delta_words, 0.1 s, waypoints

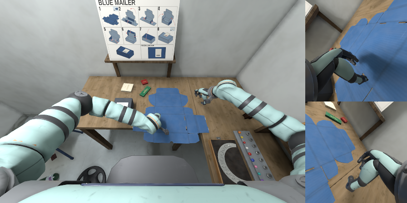R 289 541 410, 0 100 -4, -32 4 95, 31, tips 13 9 92, 13 69 92, 5 36 63. L 26 622 288, -1 100 -3, -24 -4 -97, 47, tips 13 -8 104, 18 -68 105, 4 -67 105. Base. Head 0 52. Camera 661, 0 81 59, 100 0 0

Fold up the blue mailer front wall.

R left 5 up 15 away 22 tipaway 1 ccw 3 tipleft 1 close 4t500502501i500498499m500500500 L right 21 up 1 near 7 tipnear 1 ccw 1 close 5t501494500i500506499m500504499 B500500500 E499500
